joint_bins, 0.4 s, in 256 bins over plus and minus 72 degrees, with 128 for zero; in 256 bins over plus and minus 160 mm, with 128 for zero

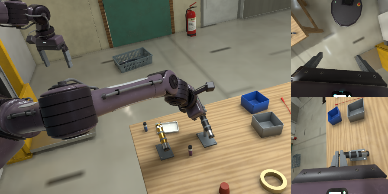R joints 32 119 -55 98 -28 5 -24, 435 -680 124, 60 -28 -75, -76 -50 -42, 4. L joints 160 -10 -133 86 -26 71 -158, 437 -82 288, 0 0 -100, 0 100 0, 110. Torso joints 616. Camera -242 -786 677, 74 36 -57, 34 -93 -15

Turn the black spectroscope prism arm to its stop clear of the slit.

115 120 147 106 109 158 118 12 128 128 128 128 128 128 128 255 128
